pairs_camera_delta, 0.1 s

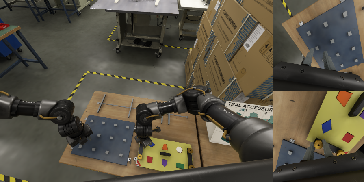R 36 308 737, 0 62 78, 49 69 -54, 27. L -284 281 679, 0 62 78, 76 -51 40, 32. Base. Head -6 52. Camera 816, 0 -62 -78

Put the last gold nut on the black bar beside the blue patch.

R: position x=-1 y=+2 z=+0 rotation rx=-0.5 ry=+19.0 rz=+23.9 grip=-9 | L: position x=+0 y=+0 z=+0 | base forward=+0 left=+0 turn_left=+0.0 | head pan=+0.1 tilt=+0.0
